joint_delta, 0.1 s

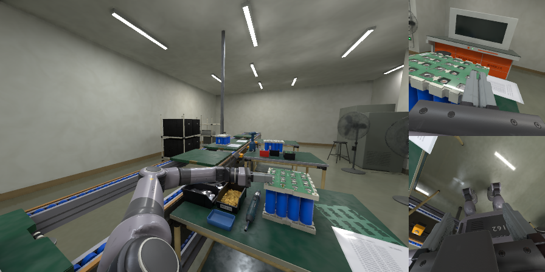R joints 159 -10 -126 53 -11 106 -130, 341 20 359, 0 0 -100, 0 -100 0, 94. L joints 54 95 -62 81 14 46 -102, 500 524 175, 85 -53 2, -53 -85 0, 5. Torso joints 240. Camera 86 88 408, 30 95 -11, 95 -30 0

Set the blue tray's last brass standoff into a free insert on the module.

L499500498501503500495499
